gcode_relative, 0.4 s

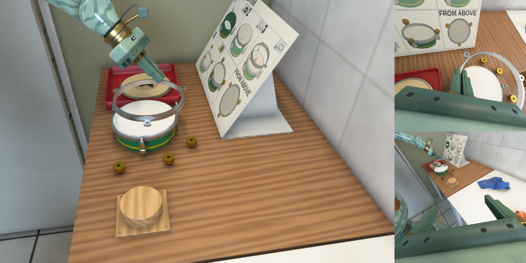R 360 -187 276, 35 81 -47, 94 -34 11, 110. L 461 560 127, 67 -13 -73, -21 -98 -3, 3. Base. Camera 570 -143 504, -1 79 -62, 100 2 0

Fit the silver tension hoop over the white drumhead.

T2 G91 G1 X-15.3 Y12.5 Z1.8 A0.7 B0.0 C-0.6 S0.0
